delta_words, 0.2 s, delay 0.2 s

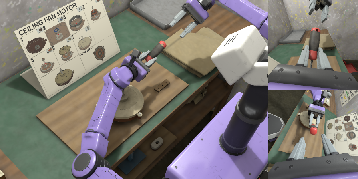R 234 838 1046, -65 57 -49, -75 -58 32, 50. L 132 920 965, 60 17 78, 73 28 -63, 27. Base. Camera 1924, 6 75 65, 100 -8 0

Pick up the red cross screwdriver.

R left 34 down 25 near 27 tipaway 1 cw 1 tipright 2 L right 0 close 27 B500500500
